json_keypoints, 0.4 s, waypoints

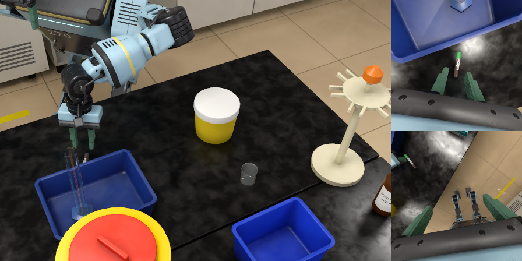R 431 24 349, 0 0 -100, 0 -100 0, 110. L 585 270 90, 15 3 -99, 22 -98 0, 36. Camera 1399 789 1101, -68 -16 -71, -28 96 5
{"right": {"points": [430.4, 24.3, 468.5, 430.6, 89.3, 348.6, 430.5, -40.7, 348.5]}, "left": {"points": [567.9, 266.5, 209.1, 591.5, 242.7, 90.6, 579.2, 297.1, 90.3]}}

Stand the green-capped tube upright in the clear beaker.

{"right": {"points": [431.0, 24.4, 468.2, 431.1, 89.5, 348.2, 431.1, -40.5, 348.2]}, "left": {"points": [589.3, 271.2, 158.2, 598.7, 244.2, 38.3, 581.8, 297.3, 38.0]}}
